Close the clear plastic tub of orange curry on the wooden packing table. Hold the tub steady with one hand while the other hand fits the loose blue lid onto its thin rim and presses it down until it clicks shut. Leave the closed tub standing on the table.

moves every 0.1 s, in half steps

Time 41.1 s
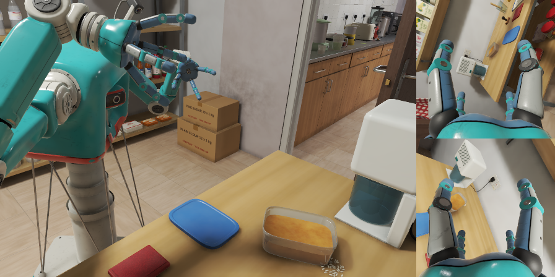C525 R487527383595529492495491401126t500427623i572500623m500572623r428500623e413564344 L490569514530513405408531476126t500573623i573500623m500427623r427500623e447619598

R498498500 L498498500t500502499i502500499m500502500r502500500
Lt500510495i514500493m500505501r505500501
Li518500490m500505501r519500505
Li517500490m500506501r519500505
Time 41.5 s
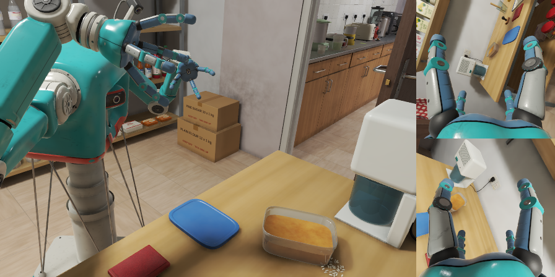C525 R487528383595530492495491401126t500427623i572500623m500572623r428500623e413564344 L490569514530513405408531476126t500580620i583500618m500431624r433500624e447619598

Lt500503498i512500491m500506501r519500504
Li509500492m500506500r520500501
Lm500506500r520500500
Li506500494m500506500r519500499
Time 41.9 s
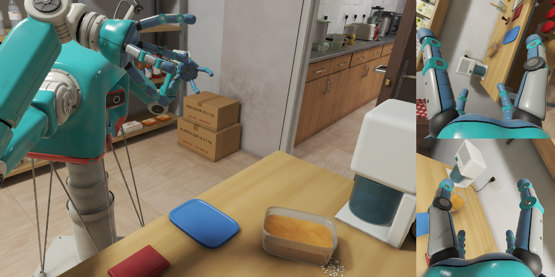C525 R487528383595530492495491401126t500427623i572500623m500572623r428500623e413564344 L490569514530513405408531476126t500583618i593500611m500439624r460500628e447619598

Lm500506499r519500497
Li506500494m500506499r519500496
Li506500494m500506499r518500495
Li506500494m500505499r518500493
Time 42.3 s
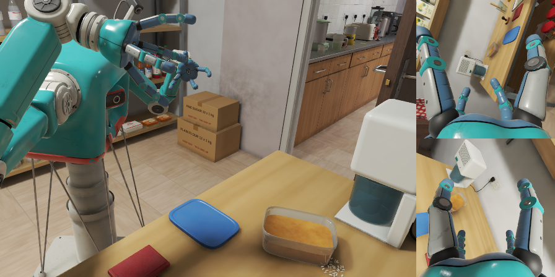C525 R487528383595530492495491401126t500427623i572500623m500572623r428500623e413564344 L490569514530513405408531476123t500583618i596500608m500446623r481500624e447619598

Lr517500493
Lr516500491
Lr515500490
Li502500498r514500489
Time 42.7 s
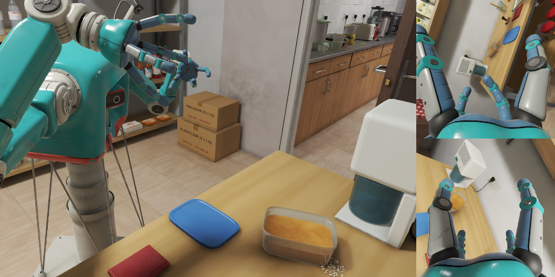C525 R487528383595530492495491401126t500427623i572500623m500572623r428500623e413564344 L490569514530513405408531476121t500583618i599500606m500449623r498500615e447619598

L498494500r513500488
Lr512500487
Li500500499r511500487
Lr509500487
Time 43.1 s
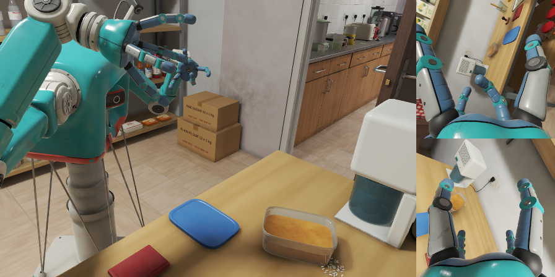C525 R487528383595529492495491401126t500427623i572500623m500572623r428500623e413564344 L490569514530513405408531476121t500583618i599500606m500449623r514500599e447619598

Lr506500489
Rt500501500i499500499m500499500r501500499 Li502500497r504500491
Rr512500503 Lt500501500r502500493
Ri498500499r519500505 Lr501500494
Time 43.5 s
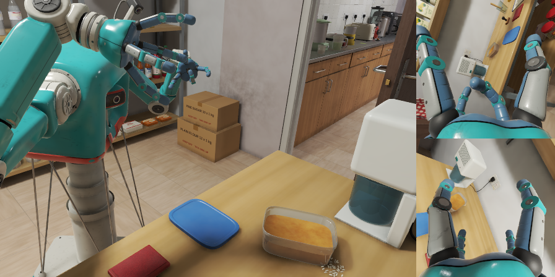C525 R487528383595529492495491401126t500428623i571500623m500571623r433500624e413564344 L490569514530513405408531476121t500584618i597500608m500449623r518500589e447619598

Ri496500500r519500504 Lr500500494
Ri494500501r519500503 Lr499500495
Ri493500501r520500501 Lr499500495
Ri494500500r519500500 Lr499500495
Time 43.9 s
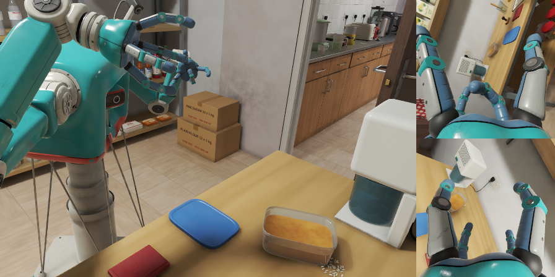C525 R487528383595529492495491401126t500429623i565500623m500571623r456500628e413564344 L490569514530513405408531476122t500584618i597500608m500449623r518500582e447619598

Ri495500500r519500499
Rr519500497
Ri499500500r519500496
Rr518500495
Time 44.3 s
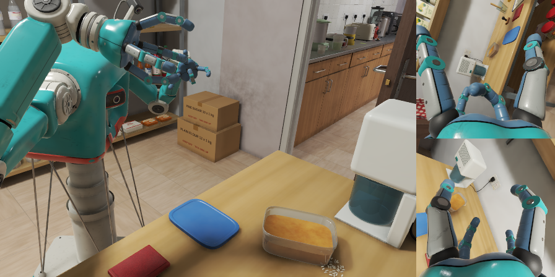C525 R487528383595529492495491401126t500429623i561500623m500571623r478500625e413564344 L490569514530513405408531476122t500584618i597500608m500449623r517500579e447619598

Rr517500493
Rr517500492
Rr516500491
Rr515500490
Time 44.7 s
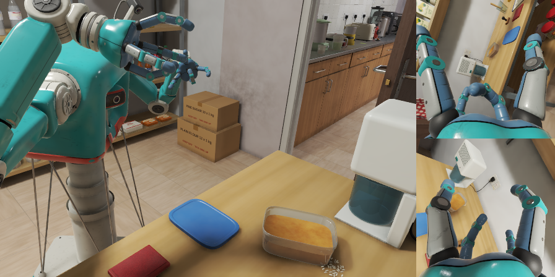C525 R487528383595529492495491401126t500428623i561500623m500571623r497500617e413564344 L490569514530513405408531476122t500584618i597500608m500449623r517500579e447619598

R498496500r514500489
R498494500r513500488
Rr512500487
Rt500499500r511500487
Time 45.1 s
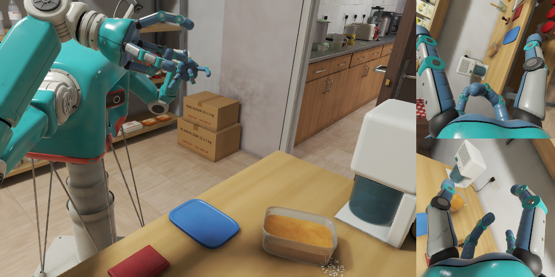C525 R486527383595529492495491401126t500428623i561500623m500571623r512500603e413564344 L490569514530513405408531476122t500584618i597500608m500449623r517500579e447619598

Rr508500489
Rr505500491
Rr502500493e508504501
Rr501500494e518512501
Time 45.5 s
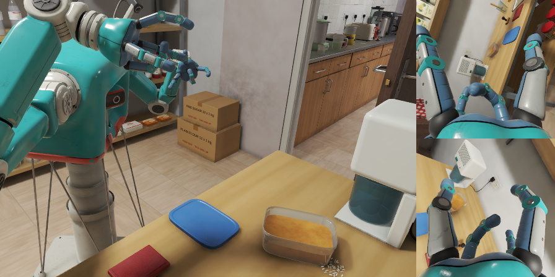C525 R486527383595530492495491401126t500427623i561500623m500571623r518500592e414564344 L490569514530513405408531476122t500584618i597500608m500449623r517500579e447619598

Rr500500494e532514505
Rr500500494e532514505
R498498500r500500494e534518505
R500500500r500500494e533516507 L500500498
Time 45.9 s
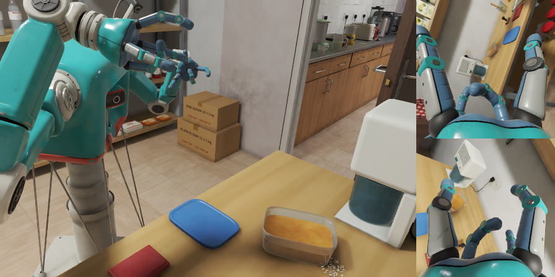C525 R486527383595530493495491401126t500427623i561500623m500571623r518500586e421567345 L490569514530513405408531476122t500584618i597500608m500449623r517500579e447619598

R518512501501502504500r499500494e521506505 L506506489500498502500
R540526500502504510500r499500495 L511512477499496504500
R561540499506506517500 L517518466499492506500
R575548499507508519500 L523522457499490508500
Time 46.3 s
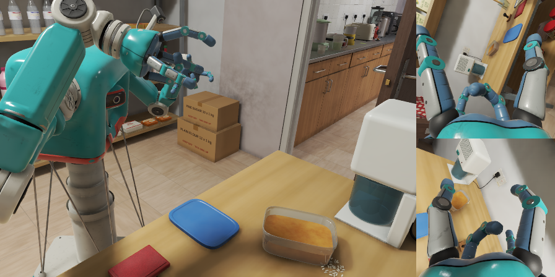C525 R497535383592539490492493401126t500427623i561500623m500571623r517500579e423566345 L494572509533514407408528472122t500584618i597500608m500449623r517500579e448620594

R581554500505508521500 L527528451499490510500
R581554500505506521500e514458502 L528530448499490510500
R579554502507506521500e521456505 L528530448499490510500
R575556501507508519500e523452507 L528530448499490510500
